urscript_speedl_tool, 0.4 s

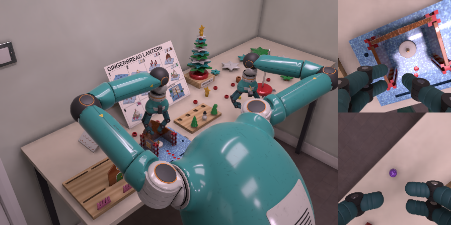R 346 854 1245, -1 100 0, -100 -1 -3, 24, tips 0 -21 130, 12 20 130, -12 20 130. L -53 808 1022, -8 100 -2, 94 8 33, 17, tips 0 18 145, 12 -17 147, -12 -16 147. Base. Camera 937, 0 58 82, 100 0 0

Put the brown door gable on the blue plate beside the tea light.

speedl(in_tool([0.000, 0.000, 0.000, 0.00, 0.00, 0.00]), a=5) # right
rq_move(207) # right
set_thumb([0.000, 0.000, 0.000]) # right
set_index([0.000, 0.000, 0.000]) # right
set_middle([0.000, 0.000, 0.000]) # right
speedl(in_tool([-0.118, -0.172, -0.011, -0.01, 0.09, 1.12]), a=5) # left
rq_move(220) # left
set_thumb([0.000, 0.000, 0.000]) # left
set_index([0.000, 0.000, 0.000]) # left
set_middle([0.000, 0.000, 0.000]) # left
set_base([0.000, 0.000, 0.000])
